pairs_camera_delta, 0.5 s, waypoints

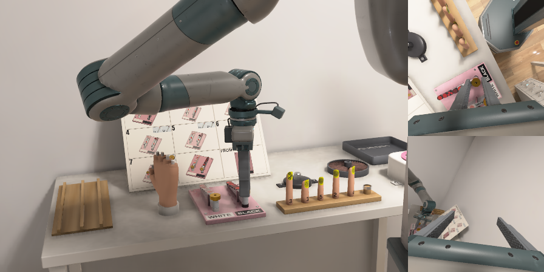R 514 -404 1173, -89 -1 45, 36 -62 70, 128. L 101 130 1191, 5 96 26, -12 26 -96, 33. Camera 498, -4 -96 -26

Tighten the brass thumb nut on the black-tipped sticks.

R: position x=+0 y=+0 z=+0 rotation rx=+0.1 ry=+0.0 rz=+0.1 | L: position x=+0 y=+0 z=+0 rotation rx=+0.2 ry=-1.3 rz=+0.0 grip=-33
